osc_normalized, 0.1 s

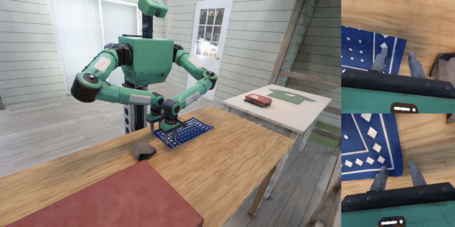R 378 -144 836, -1 5 -100, -4 -100 -5, 47. L 512 -147 841, 0 6 -100, -3 -100 -6, 46. Base. Camera 1084 -690 1391, -66 61 -44, 65 75 7

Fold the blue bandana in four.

[0.001, -0.001, -0.044, 0.000, 0.000, 0.000, 0.14, 0.006, -0.005, -0.056, 0.000, 0.000, 0.000, 0.16, 0.000, 0.000, 0.000]
